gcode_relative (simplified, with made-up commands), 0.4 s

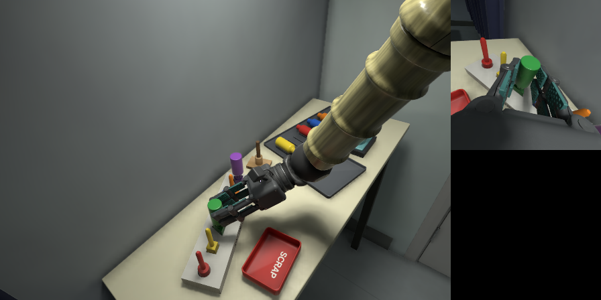R 857 -92 895, 61 67 -43, 74 -67 -1, 32. Camera 551 170 1397, 55 -55 -63, -77 -63 -13

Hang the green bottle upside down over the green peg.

G91 G1 X-0.2 Y0.4 Z-0.6 A0.0 B0.0 C0.0 S47.5
